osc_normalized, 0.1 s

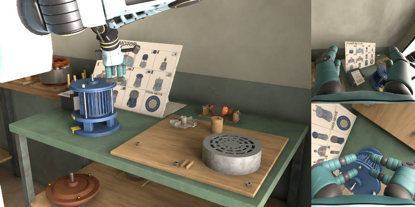R 423 -86 187, 39 11 -91, -77 -50 -39, 24, tips 19 -20 109, 19 20 109, -19 20 109, -19 -20 109. L 412 366 404, 80 -60 -7, -55 -77 32, 112, tips 19 66 131, 19 -66 131, -19 -66 131, -19 66 131. Base. Camera -441 -784 472, 80 51 -32, 54 -84 -1

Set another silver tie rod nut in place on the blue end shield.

[0.060, -0.124, -0.047, 0.036, -0.054, -0.036, 0.57, 0.000, 0.000, 0.000, 0.000, 0.000, 0.000, 0.000, 0.000, 0.000, 0.000, 0.000, 0.000, 0.000, 0.000, 0.000, 0.000, 0.000, 0.000, -1.00, 0.000, 0.000, 0.000, 0.000, 0.000, 0.000, 0.000, 0.000, 0.000, 0.000, 0.000, 0.000, 0.000, 0.000, 0.000]
